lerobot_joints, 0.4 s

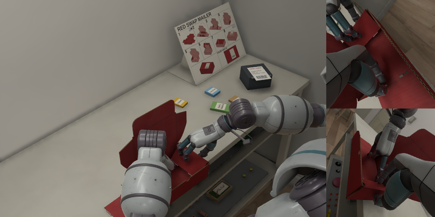R joints 55 46 -48 119 45 -47 -8, 640 -65 63, 32 9 -94, 46 86 24, 34, tips 22 30 153, 30 82 154, 6 86 154. L joints 63 36 -48 107 51 -82 -46, 673 123 31, 28 34 -90, -4 94 35, 68, tips 19 -33 155, 29 -52 145, 2 -191 124. Torso joints 445. Base. Camera -89 835 1154, 56 -57 -60, -71 -70 0
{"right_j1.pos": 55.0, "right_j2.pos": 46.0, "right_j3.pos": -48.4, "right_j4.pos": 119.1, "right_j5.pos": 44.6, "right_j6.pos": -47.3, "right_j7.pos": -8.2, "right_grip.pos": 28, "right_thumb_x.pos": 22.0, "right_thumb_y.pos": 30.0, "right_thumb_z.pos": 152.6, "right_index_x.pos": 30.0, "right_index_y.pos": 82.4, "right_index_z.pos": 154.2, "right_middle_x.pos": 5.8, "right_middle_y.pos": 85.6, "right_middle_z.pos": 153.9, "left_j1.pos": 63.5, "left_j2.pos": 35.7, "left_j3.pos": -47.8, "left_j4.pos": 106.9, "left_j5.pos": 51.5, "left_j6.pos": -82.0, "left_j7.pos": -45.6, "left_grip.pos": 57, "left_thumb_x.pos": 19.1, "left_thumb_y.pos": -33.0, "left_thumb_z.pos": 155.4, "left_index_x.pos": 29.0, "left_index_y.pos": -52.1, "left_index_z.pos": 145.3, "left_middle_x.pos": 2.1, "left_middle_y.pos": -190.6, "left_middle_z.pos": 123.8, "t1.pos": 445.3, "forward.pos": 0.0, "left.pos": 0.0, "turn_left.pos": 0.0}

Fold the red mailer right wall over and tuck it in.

{"right_j1.pos": 68.8, "right_j2.pos": 42.2, "right_j3.pos": -58.9, "right_j4.pos": 109.2, "right_j5.pos": 63.9, "right_j6.pos": -61.3, "right_j7.pos": -29.1, "right_grip.pos": 27, "right_thumb_x.pos": 21.8, "right_thumb_y.pos": 30.3, "right_thumb_z.pos": 152.6, "right_index_x.pos": 30.0, "right_index_y.pos": 82.1, "right_index_z.pos": 153.4, "right_middle_x.pos": 6.1, "right_middle_y.pos": 82.5, "right_middle_z.pos": 153.7, "left_j1.pos": 65.1, "left_j2.pos": 34.1, "left_j3.pos": -50.8, "left_j4.pos": 105.3, "left_j5.pos": 48.2, "left_j6.pos": -85.9, "left_j7.pos": -44.3, "left_grip.pos": 44, "left_thumb_x.pos": 19.1, "left_thumb_y.pos": -45.7, "left_thumb_z.pos": 153.5, "left_index_x.pos": 29.1, "left_index_y.pos": -42.3, "left_index_z.pos": 139.1, "left_middle_x.pos": 9.1, "left_middle_y.pos": -178.6, "left_middle_z.pos": 135.8, "t1.pos": 444.0, "forward.pos": 0.0, "left.pos": 0.1, "turn_left.pos": 0.0}
